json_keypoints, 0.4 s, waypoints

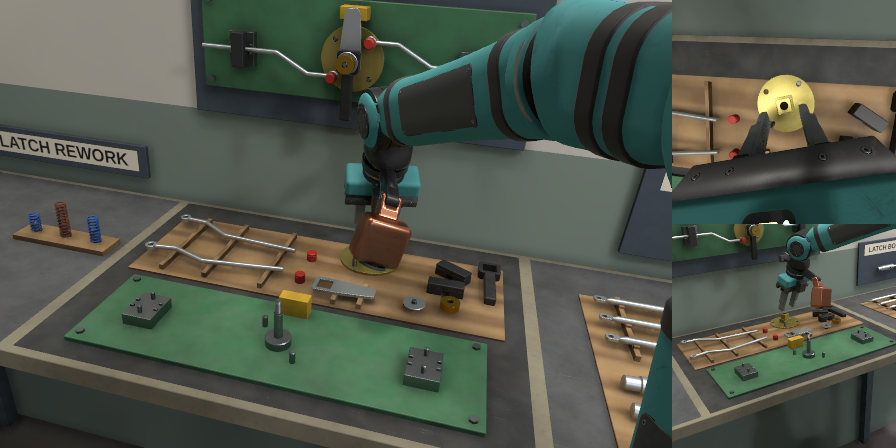R 642 291 71, 34 9 -94, 26 -97 0, 41. Camera -164 187 480, 87 18 -45, 23 -97 5
{"arm": {"points": [601.3, 280.3, 183.6, 633.9, 321.0, 71.2, 649.7, 261.8, 71.1]}}

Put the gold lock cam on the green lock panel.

{"arm": {"points": [611.0, 282.6, 149.6, 643.6, 323.3, 37.2, 659.5, 264.1, 37.1]}}
